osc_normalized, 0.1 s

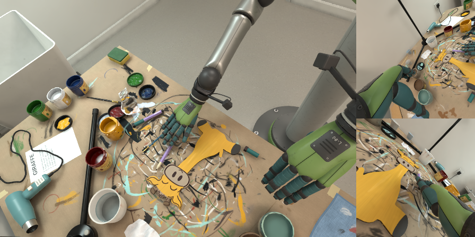R 689 107 761, 16 1 -99, 84 53 14, 28, tips 56 104 74, 26 140 101, 5 154 102, -17 145 98, -40 121 88. L 504 393 1044, 0 0 -100, -95 -32 0, 96, tips 15 12 123, 21 -106 124, 4 -106 125, -13 -107 122, -28 -104 102. Camera 686 489 1492, 3 -52 -86, -97 19 -15

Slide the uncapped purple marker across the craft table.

[0.001, 0.002, -0.055, 0.003, 0.005, 0.002, 0.42, 0.000, 0.000, 0.000, 0.000, 0.000, 0.000, 0.000, 0.000, 0.000, 0.000, 0.000, 0.000, 0.000, 0.000, 0.000, 0.000, 0.000, 0.000, 0.000, 0.000, 0.000, -1.00, 0.000, 0.000, 0.000, 0.000, 0.000, 0.000, 0.000, 0.000, 0.000, 0.000, 0.000, 0.000, 0.000, 0.000, 0.000]
